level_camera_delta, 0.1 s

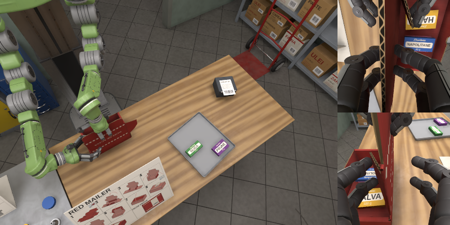R -319 998 338, 77 36 53, 57 0 -82, 57, tips 18 -39 147, 18 34 146, -18 35 147, -18 -35 146. L -269 947 379, 4 100 -7, -55 8 83, 0, tips 18 5 146, 18 -7 146, -18 -7 146, -18 5 145. Base. Camera 2009, 4 88 47, 100 -4 0

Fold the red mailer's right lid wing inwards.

R510500496501502498499t500501500i500500500m500500500 L501506501501499500500t500474484i500535475m500537474r500467477 B500500500
